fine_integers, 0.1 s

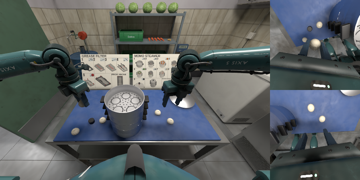R 403 -172 200, 0 1 -100, 17 -99 -1, 56. L 394 236 219, 1 0 -100, -51 -86 -1, 35. Base. Head 0 40. Camera 114 0 525, 77 0 -64, 0 -100 0
40312,-17244,19969,-31209,-2665,-31,5623,39435,23644,21917,-30280,8208,-178,3531,0,0,0,-12,6976

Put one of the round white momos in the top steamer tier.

41072,-19908,15649,-30986,-4891,10,5623,38779,19508,25291,-30240,8550,-122,3283,4,-8,-1,-16,6976
